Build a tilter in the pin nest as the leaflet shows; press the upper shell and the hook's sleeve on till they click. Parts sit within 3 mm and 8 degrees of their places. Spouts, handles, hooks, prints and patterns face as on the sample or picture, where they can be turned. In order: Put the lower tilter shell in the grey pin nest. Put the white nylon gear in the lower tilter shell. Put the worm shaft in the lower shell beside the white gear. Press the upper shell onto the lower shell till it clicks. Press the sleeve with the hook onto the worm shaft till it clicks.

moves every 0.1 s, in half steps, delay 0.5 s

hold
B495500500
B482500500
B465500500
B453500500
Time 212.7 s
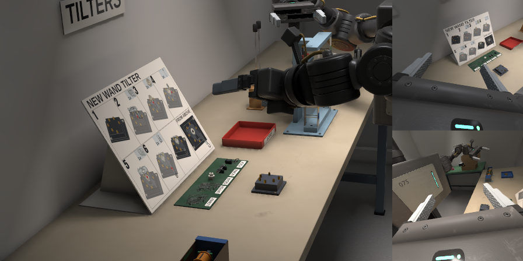C519 R567579678508507401400500492110e616606771 L517585538437529572576538552110e620591481

B447500500
B449500500
B458500500
B473500500
hold
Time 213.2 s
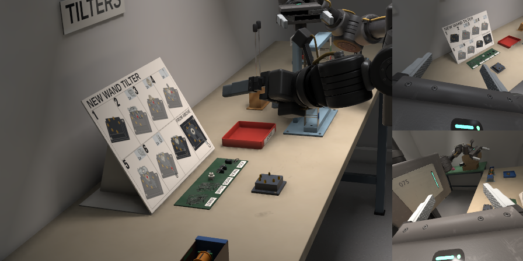C519 R577579673508507401400500492110e627606766 L527585533437529572577538552110e631591476

hold
hold
hold
hold
hold
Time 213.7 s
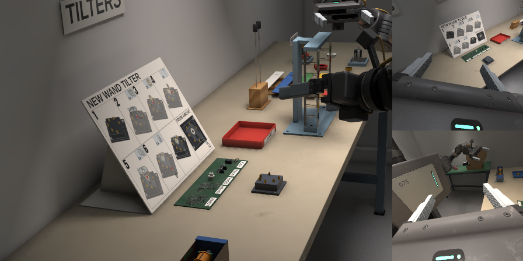C519 R595578664507507401400500493110e643606758 L545584524437529572576539552110e648591468

hold
hold
hold
hold
hold
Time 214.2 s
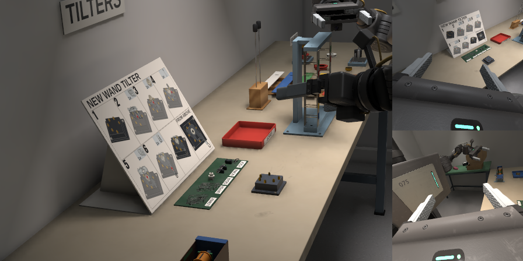C519 R594578665508507401400500492110e643606758 L544584524437529572576538552110e647591468

L489506514500494496460
L475514535499488489460
L456526560498480483460
L446532574498476479460
L440536582499472476467
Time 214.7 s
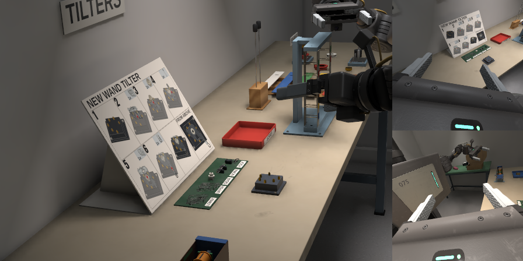C519 R594578665508507401400500492110e643606758 L544585524437529572576538552110e647591468

L438538585498470474500
Re500500500 L438538585498470474500e335450507
L438538585498470474500e312460527
L439536584498470474500e298472552
L441538583498470474500
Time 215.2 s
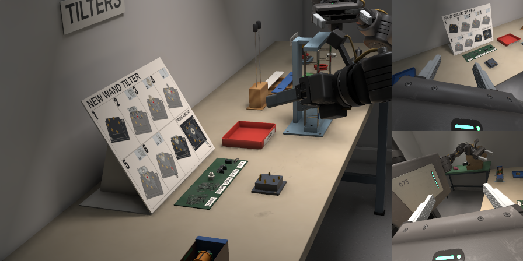C519 R594579665507507401400500493110e643606758 L535590536432538563573530562065e637587466

L443542582498470474500
L444544580499470476500e319492620
L452546569498474479500e367472609
L461542556497476481500e406452594
L466542548497476481500e427448586
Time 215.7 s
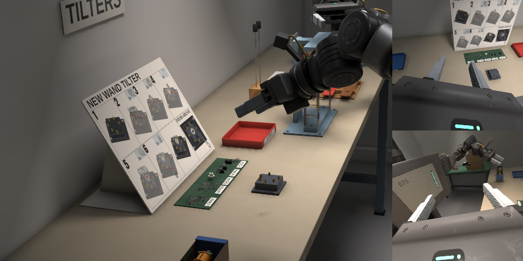C519 R594579665507507401400500493110e643606758 L518600559429556542559514580054e586575474

L463554555498474479500e429456594
L458568564496474475500e430456607
L456580564498472474500e439456614
L460584563498472474500e449458613
L465588556499472476500e456474612
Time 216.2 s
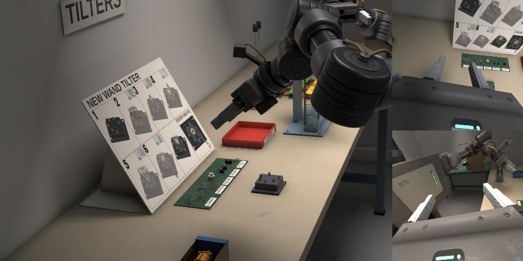C519 R594579665508507401400500492110e643606758 L507611576433569527542506591054e554568498

L469592549499472476500e460498607
L471598546499472476500
L474596542500476478500
L482576531501482484500
L490552521499488489500
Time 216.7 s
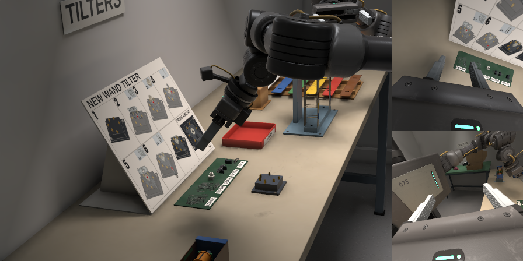C519 R594579665507507401400500493110e643606758 L497630591444582510520501598054e540559525

L497524508500494496500
hold
hold
hold
L500502500
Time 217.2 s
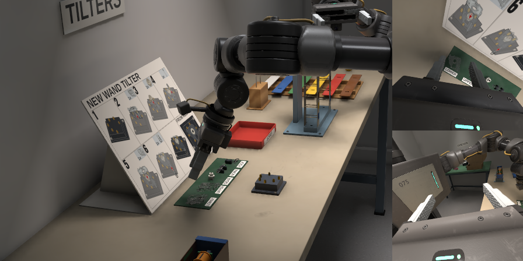C519 R593579665507507401400500492110e643606758 L491650600457590500501500600054e533566544

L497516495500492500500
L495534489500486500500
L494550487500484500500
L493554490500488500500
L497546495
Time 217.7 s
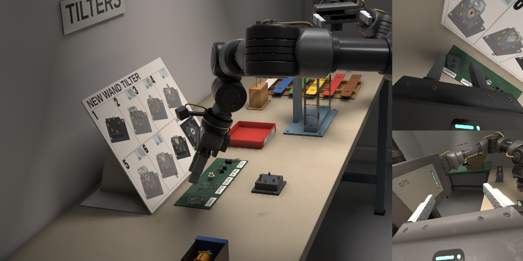C519 R594579665508507401400500492110e643606758 L491651600458591500501500600054e533567545

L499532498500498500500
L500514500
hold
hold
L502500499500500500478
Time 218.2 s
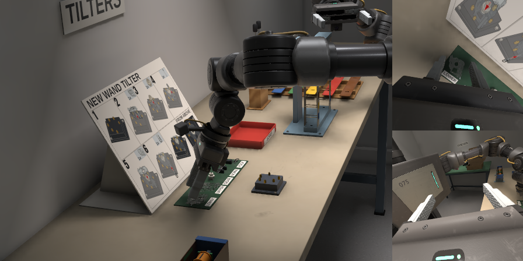C519 R594579665507507401400500493110e643606758 L490662598458591496491500600054e532574547

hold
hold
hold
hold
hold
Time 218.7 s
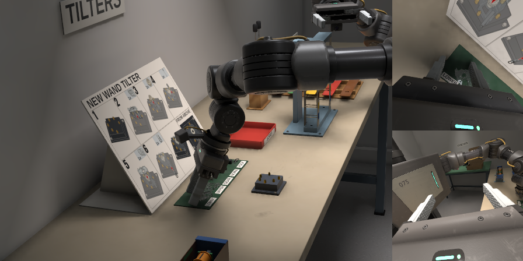C519 R594579665507507401400500492110e643606758 L489664598458591496490500600054e532575548

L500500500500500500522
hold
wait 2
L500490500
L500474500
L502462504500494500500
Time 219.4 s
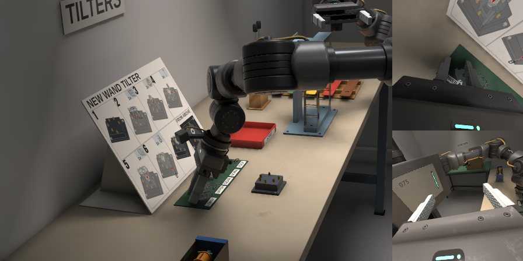C519 R594579665508507401400500492110e643606758 L490664598458591496490500600035e532575547

L506462508500484500500
L512464514500476500500e498468541
L515470517500468500500e500458554
L518476518500466500500e501460560
L518484518500464500500e503468563
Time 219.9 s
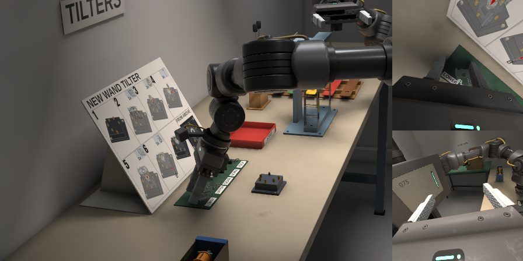C519 R594579665508507401400500492110e643606758 L490661598458591496490500600054e532573547

L516498514500470500500e504476556
L509518509500480500500e503490546
L504524504e502496526
hold
L502504499500500500500
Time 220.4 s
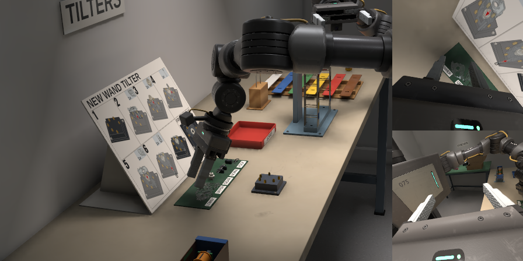C519 R594579665508507401400500492110e643606758 L492654601460591488470500595054e532566556

hold
hold
L500512500500498500493
L500524500
L501532497500498500500
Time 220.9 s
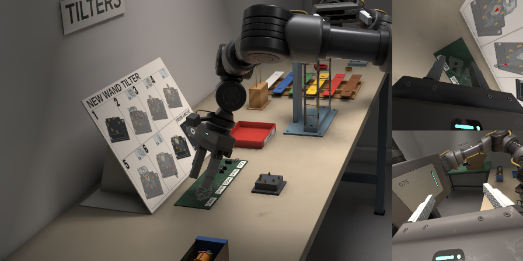C519 R594579665508507401400500492110e643606758 L494656603462591482456500590054e533563565

L499530498500498500500
L500524500
L501518502
hold
hold
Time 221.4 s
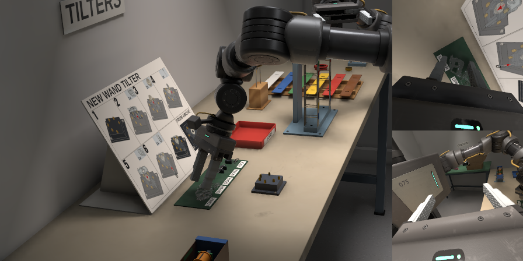C519 R594579665507507401400500492110e643606758 L495659603462591481455500589047e532565566

hold
L502500499500500500485
hold
hold
hold
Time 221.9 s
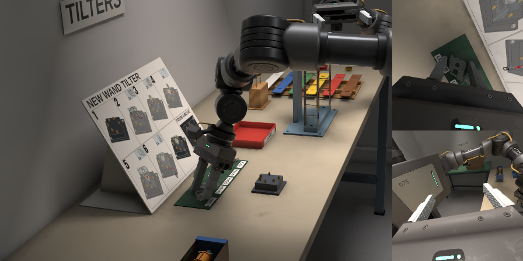C519 R594579665507507401400500492110e643606758 L495664603462591481454500589047e532568567

hold
L500500500500500500494
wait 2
L500480500
L504460500500502500500
L523450506500508500500
L549456513500518500500
L576468522500528500500
L594484527500534500500e506470504
